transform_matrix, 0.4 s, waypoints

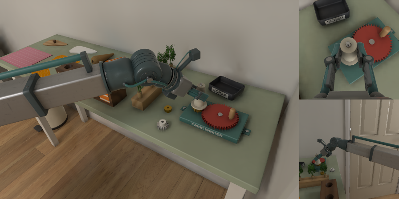R 707 -620 93, 64 -42 -64, -55 -84 0, 29. Base. Camera 208 -781 492, 63 45 -63, 53 -84 -7
matrix: 0.538 -0.548 0.640 0.707 -0.352 -0.836 -0.421 -0.620 0.766 0.001 -0.643 0.093; gripper: 0.029
base: 0.000 0.000 0.000

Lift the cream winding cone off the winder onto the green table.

matrix: 0.536 -0.556 0.635 0.694 -0.357 -0.832 -0.425 -0.622 0.765 0.001 -0.645 0.240; gripper: 0.021
